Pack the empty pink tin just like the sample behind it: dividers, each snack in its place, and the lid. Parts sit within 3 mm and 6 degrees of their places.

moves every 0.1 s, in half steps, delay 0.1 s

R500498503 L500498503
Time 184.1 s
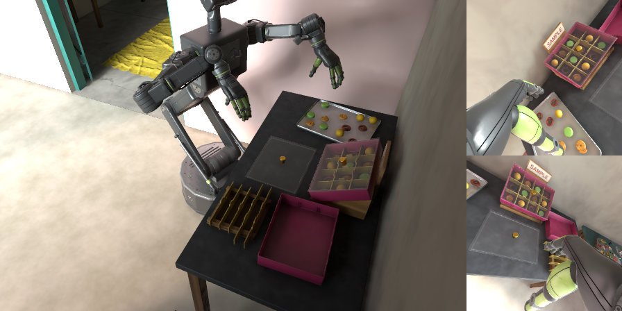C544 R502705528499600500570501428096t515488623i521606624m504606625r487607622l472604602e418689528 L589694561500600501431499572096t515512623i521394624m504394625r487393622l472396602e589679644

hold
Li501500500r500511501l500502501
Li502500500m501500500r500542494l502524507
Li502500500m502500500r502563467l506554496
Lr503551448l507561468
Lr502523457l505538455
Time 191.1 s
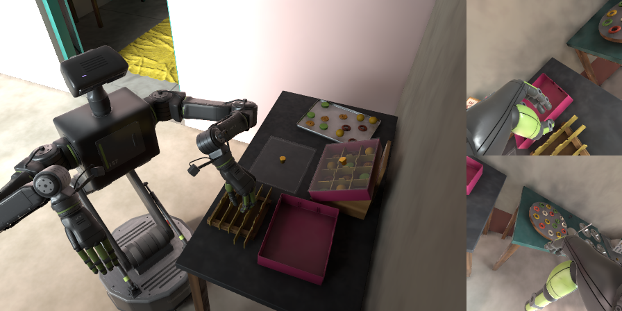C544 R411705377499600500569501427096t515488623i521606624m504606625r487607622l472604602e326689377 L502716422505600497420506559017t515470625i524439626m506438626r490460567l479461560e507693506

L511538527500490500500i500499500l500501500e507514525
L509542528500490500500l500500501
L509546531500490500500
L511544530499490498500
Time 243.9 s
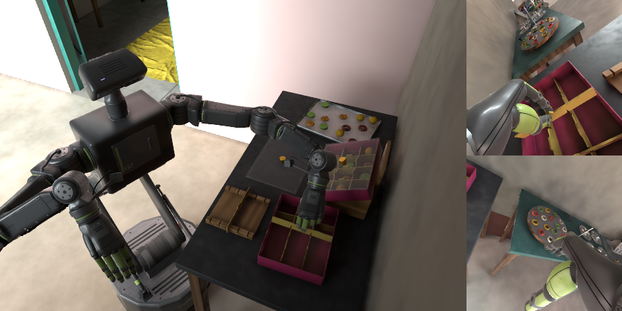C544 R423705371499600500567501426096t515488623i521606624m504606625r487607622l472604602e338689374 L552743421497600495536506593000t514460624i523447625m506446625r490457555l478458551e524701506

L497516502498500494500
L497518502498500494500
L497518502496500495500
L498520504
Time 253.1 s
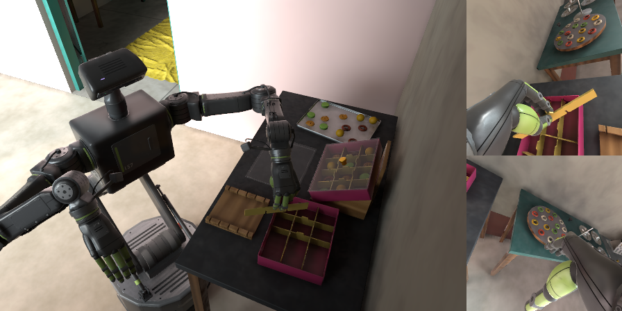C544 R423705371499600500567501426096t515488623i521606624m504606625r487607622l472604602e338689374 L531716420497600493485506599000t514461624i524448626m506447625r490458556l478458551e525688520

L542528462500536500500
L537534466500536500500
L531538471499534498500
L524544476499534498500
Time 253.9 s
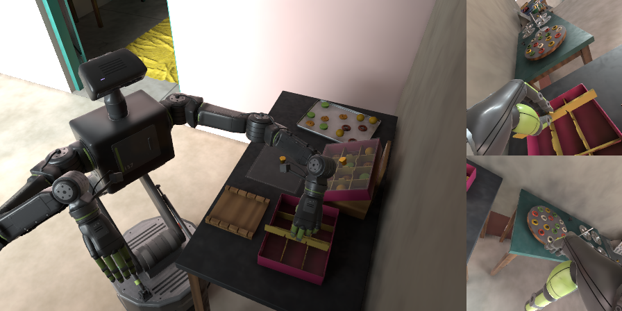C544 R423705371499600500567501426096t515488623i521606624m504606625r487607622l472604602e338689374 L545735406491600496536507593000t514461624i524448626m506447625r490458556l478458551e519698489

hold
hold
hold
L500498503
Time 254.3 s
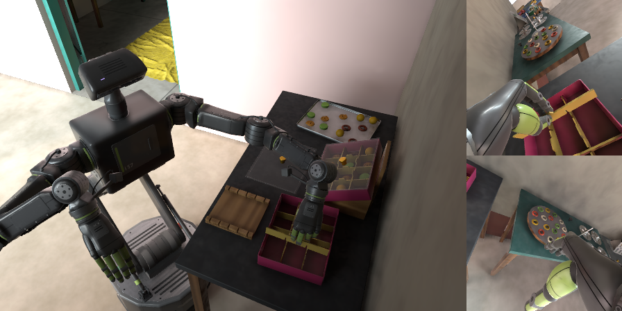C544 R423705371499600500567501426096t515488623i521606624m504606625r487607622l472604602e338689374 L545737406492600496537507593000t514461624i524448626m506447625r490458556l478458551e519699489

L498504501500498500500
L497514500499496498500
L499518498499494498500
L500516500
L500514500
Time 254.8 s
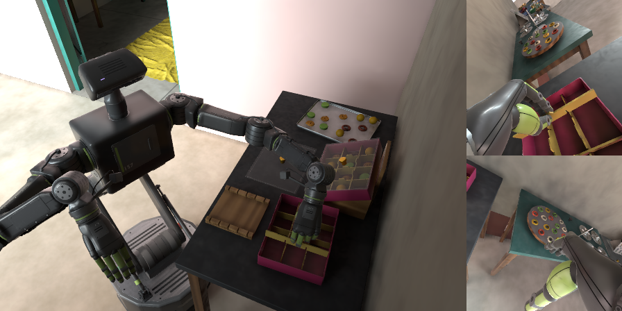C544 R423705371499600500567501426096t515488623i521606624m504606625r487607622l472604602e338689374 L545740405493600496535507594000t514461624i524448626m506447625r490458556l478458551e519700490

L500514500
L500516503499500496500
L498516504498500494500e505504513
L495518504498500494500
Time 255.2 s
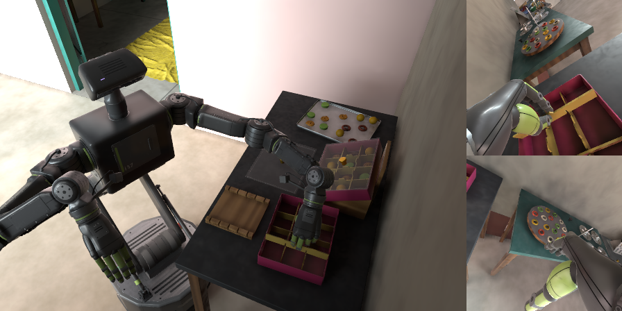C544 R423705371499600500567501426096t515488623i521606624m504606625r487607622l472604602e338689374 L546744405495600495534506594000t514461624i524448626m506447625r490458556l478458551e520702492

L497520502496500495500
L497524502
L500524503
L501522502
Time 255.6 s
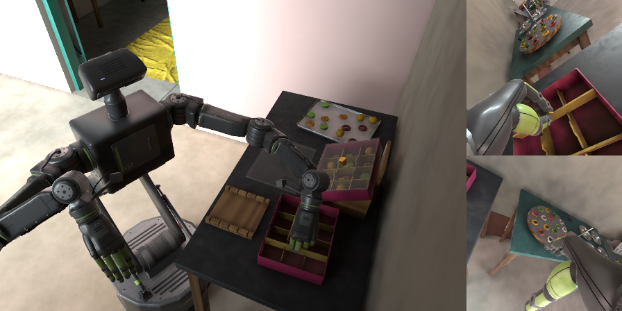C544 R423705371499600500567501426096t515488623i521606624m504606625r487607622l472604602e338689374 L545750405497600494535507593000t514461624i524448626m506447625r490458556l478458551e520705494

L498520501
L497516502
hold
hold
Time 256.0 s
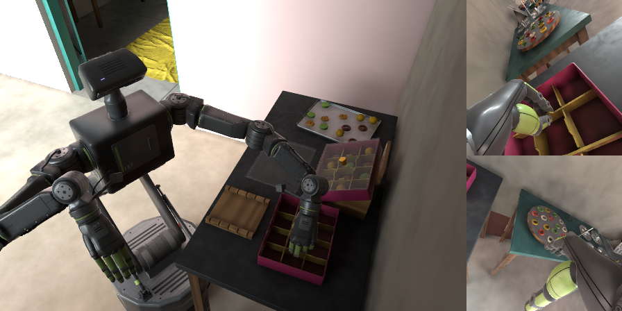C544 R423705371499600500567501426096t515488623i521606624m504606625r487607622l472604602e338689374 L545754405497600494535507594000t514461624i524448626m506447625r490458556l478458551e520707494

Lt502492497i499505498m500504498r500499500
Lt501497499i500502499m500501499
Lt500501500i500499500m500499500r500501500
Lt500503500i500497500m500497500r500501500
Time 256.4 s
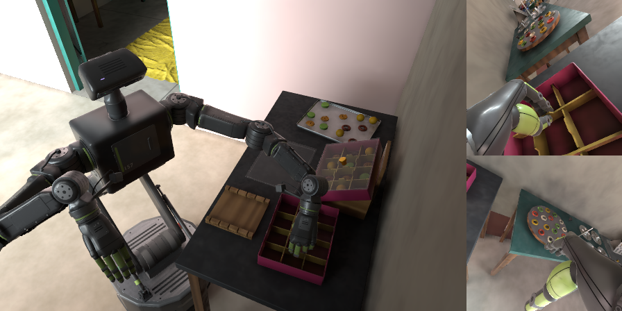C544 R423705371499600500567501426096t515488623i521606624m504606625r487607622l472604602e338689374 L545754405497600493535507594000t514461624i524447626m506447625r490457556l478458551e520707494

Lt500505500i499495500m500495500
Lt500507500i500491500m500493500r500501504l500502504
Lt500504500i500493500l500501503
Li500497500r500501507l501502505
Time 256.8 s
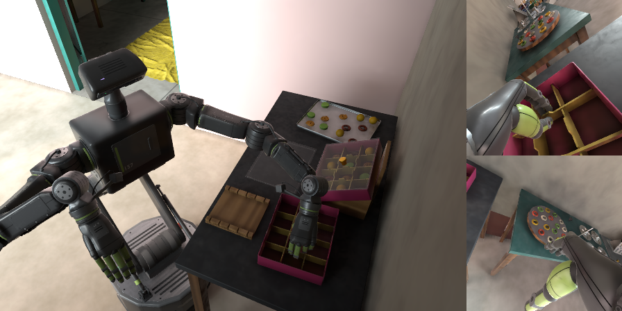C544 R423705371499600500567501426096t515488623i521606624m504606625r487607622l472604602e338689374 L545754405497600494535507593010t514466624i523442626m506441625r491459557l478459551e520707494

Lt501500500
Lr500500504l500500502
L500494503l500500502
L500480503r499500502
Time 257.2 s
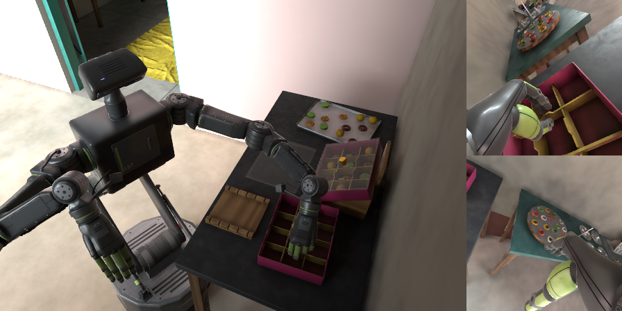C544 R423705371499600500567501426096t515488623i521606624m504606625r487607622l472604602e338689374 L545754405497600494535507593015t515468624i523439626m506438625r491459564l478460556e520707494

L500464503l500500502
L499456508l500500502
L501456517
L504450538
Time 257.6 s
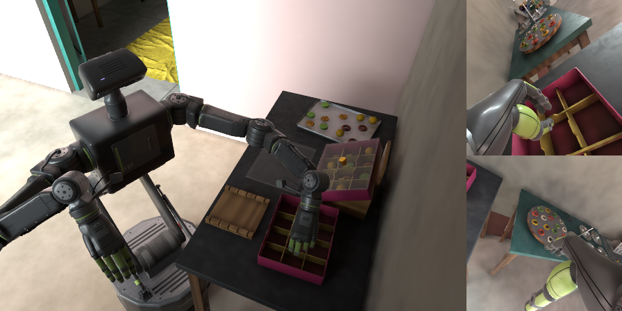C544 R423705371499600500567501426096t515488623i521606624m504606625r487607622l472604602e338689374 L545747406497600494535507593015t515468624i523439626m506438625r490460566l478460559e521704496

L506442556
L508436572e519470566
L510434581
L510434584
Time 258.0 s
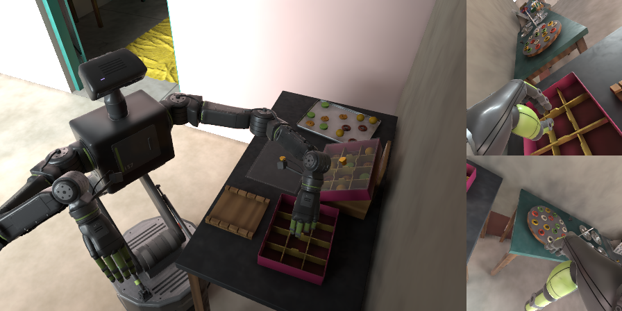C544 R423705371499600501567501426096t515488623i521606624m504606625r487607622l472604602e338689374 L547736417498600493535507594015t515468624i523439626m506438625r490460566l478460559e524700506

L508436582
L511434583
L510436581
L508442575
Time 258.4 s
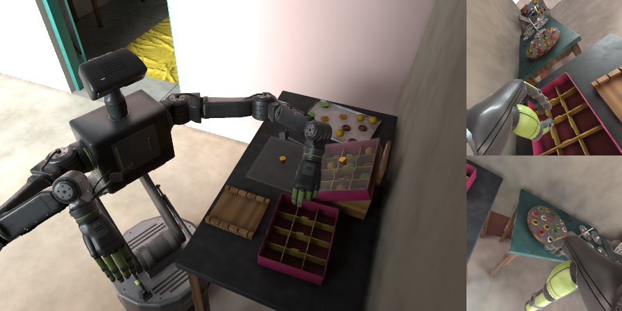C544 R423705372499600500567501426096t515488623i521606624m504606625r487607622l472604602e338689374 L549721435497600493535507594015t515468624i523439626m506438625r490460566l478460559e525695521

L508450565
L505462549
L503474533
L501488514
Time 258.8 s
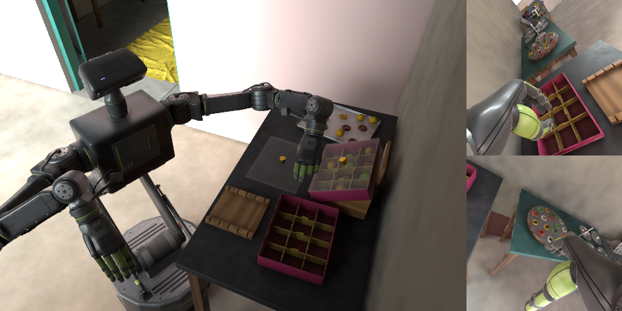C544 R423705372499600500567501426096t515488623i521606624m504606625r487607622l472604602e338689374 L551710450497600493535507594015t515468624i523439626m506438625r490460566l478460559e525692531

hold
L497498500
hold
Li500499500
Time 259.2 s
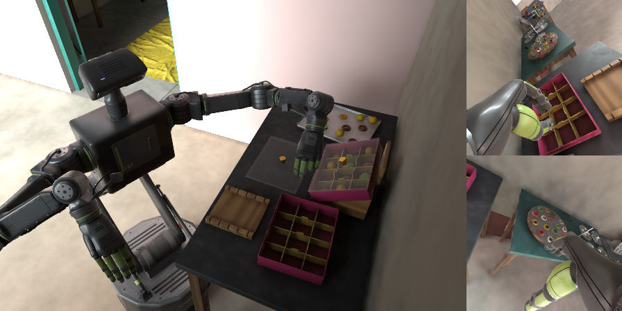C544 R423705371499600500567501426096t515488623i521606624m504606625r487607622l472604602e338689374 L551709451497600493535507593015t515468624i523439626m506438625r490460566l478460559e525692531

Lt500504502i500493502m500503497
Lt499518503i498479503m499514485
Lt500533501i496466500m499518468
L498498501t500537497i493465496m500512460
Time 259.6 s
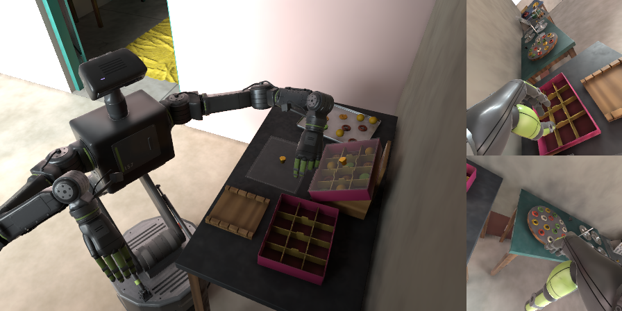C544 R423705372499600500567501426096t515488623i521606624m504606625r487607622l472604602e338689374 L551709451497600494535507594035t514485627i522418628m505453608r490460566l478460559e525692531

Lt501527496i494476495m501505469
Li496489497
Lm501501494
Lm500499496
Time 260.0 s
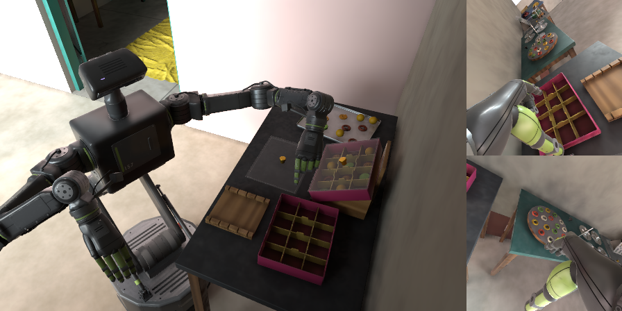C544 R423705372499600500567501426096t515488623i521606624m504606625r487607622l472604602e338689374 L551709451497600493535507594071t515511623i516394624m506458577r490460566l478460559e525692531

Lt500501500m500499497
B500501500
B501507499
B503518497
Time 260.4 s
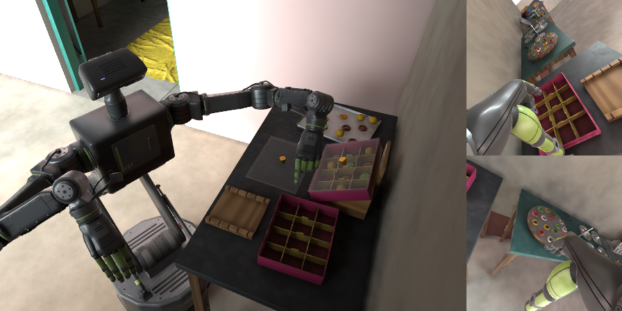C544 R423705372499600501567501426096t515488623i521606624m504606625r487607622l472604602e339689374 L551709451497600494535507594072t515512623i516394624m506456575r490460566l478460559e526692532

B505531494
B507541492
B508549491
B509555490
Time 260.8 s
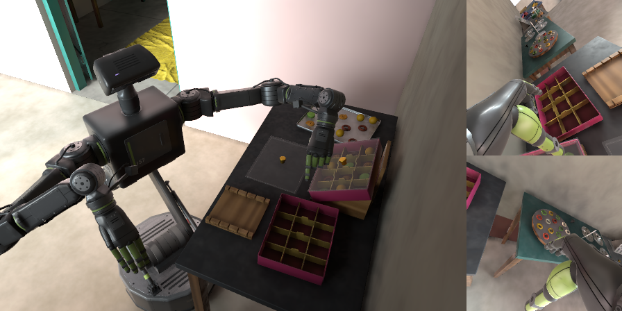C544 R436705381499600500565501424096t515488623i521606624m504606625r487607622l472604602e352689385 L566709457497600494537507593072t515512623i516394624m506457575r490460566l478460559e541692538

B509557490
B509556490
B509554490
B508549491
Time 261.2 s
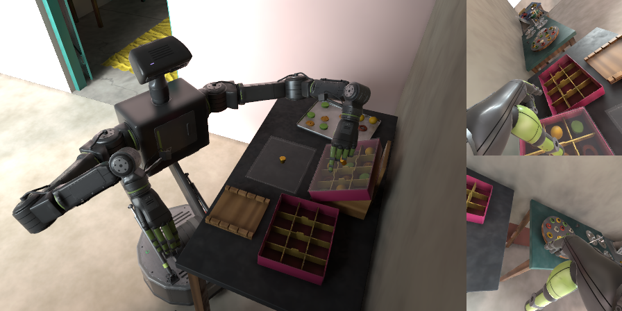C544 R454705393499600500563501422096t515488623i521606624m504606625r487607622l472604602e369689400 L586709466497600494540507591072t515512623i516394624m506457575r490460566l478460559e564692547

B507540493
B505531495
B503519496
hold
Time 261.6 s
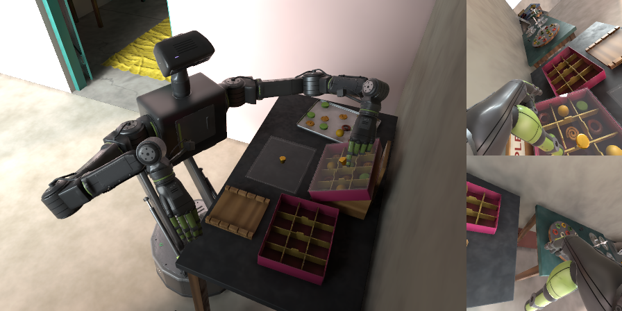C544 R465705400499600500561501421096t515488623i521606624m504606625r487607622l472604602e379689408 L599710470496600494541507591072t515512623i516394624m506457575r490460566l478460559e577691552

hold
hold
hold
hold
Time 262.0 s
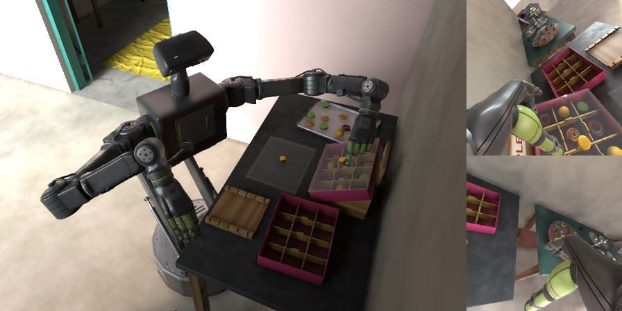C544 R463705399499600501561501421096t515488623i521606624m504606625r487607622l472604602e379689408 L597709469497600494542507591072t515512623i516394624m506457575r490460566l478460559e577691551

hold
hold
hold
hold
